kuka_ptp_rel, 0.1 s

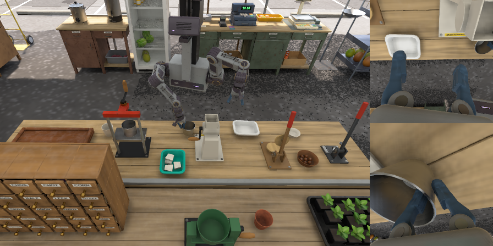R joints 107 -9 44 105 29 -1 18, 283 22 58, -1 19 -98, 4 -98 -19, 2. L joints 154 -10 -68 99 -72 -60 4, 309 384 409, 0 0 -100, 0 -100 0, 72. Torso joints 548. Base. Camera 1444 372 1247, -70 -20 -69, -28 96 1

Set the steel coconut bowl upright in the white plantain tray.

R: PTP_REL {A1 2.97, A2 1.06, A3 1.74, A4 2.38, A5 0.82, A6 -1.20, A7 1.22}
R: GRIP(0.0)
L: PTP_REL {A1 -0.02, A2 -0.03, A3 0.01, A4 0.04, A5 0.01, A6 0.05, A7 0.00}
